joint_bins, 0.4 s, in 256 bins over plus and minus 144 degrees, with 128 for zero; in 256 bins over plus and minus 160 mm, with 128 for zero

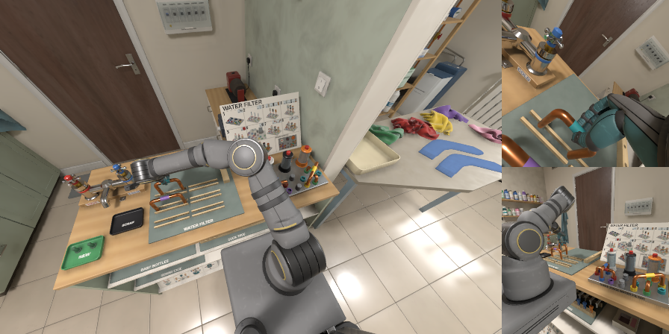R joints -5 55 62 84 -90 65 88, 499 343 971, 0 0 -100, 100 0 0, 10, tips 13 26 105, 18 48 105, 3 48 105. Torso joints 579. Base. Head -19 51. Camera 12 136 1545, 60 -20 -78, -32 -95 0

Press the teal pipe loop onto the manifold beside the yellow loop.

147 117 138 142 135 124 124 0 128 128 128 128 128 128 128 128 128 128 128 128 128 128 128
